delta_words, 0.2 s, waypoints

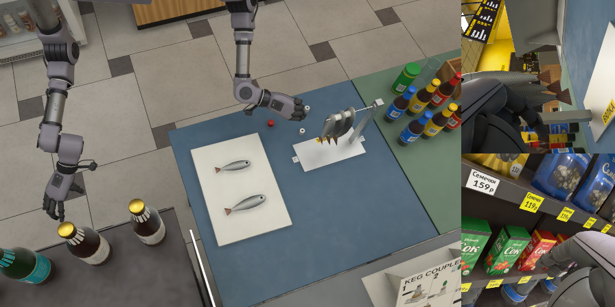R -504 1295 407, -1 98 -21, -43 -20 -88, 96, tips 15 -12 123, 26 105 124, 5 106 125, -16 106 122, -40 102 103. L 290 1204 744, 78 49 38, -55 26 79, 22, tips 15 -21 124, 23 -71 126, 5 -44 74, -11 -40 66, -27 -38 60. Base. Camera 1340, 3 91 42, 100 -3 0

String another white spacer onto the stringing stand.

R right 0 tipaway 0t500500500 L right 11 down 23 away 34 tipnear 4 ccw 3 tipleft 8 open 1t500500500i500499499m500501500r500500500l500500500 B500500500
